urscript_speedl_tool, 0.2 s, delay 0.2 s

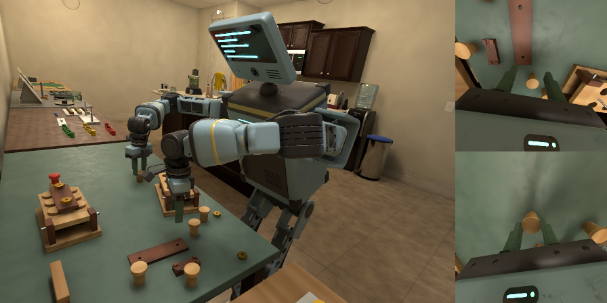R -345 459 1000, 0 100 0, 47 0 88, 36. L -110 406 622, 0 100 1, -39 0 92, 55. Base. Camera 512, 3 31 95, 100 -10 0

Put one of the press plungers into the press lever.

speedl(in_tool([0.000, 0.000, 0.000, 0.00, 0.00, 0.00]), a=5) # right
rq_move(255) # right
speedl(in_tool([0.160, -0.177, 0.038, 0.00, 0.00, 0.00]), a=5) # left
rq_move(127) # left
set_base([0.000, 0.000, 0.00])
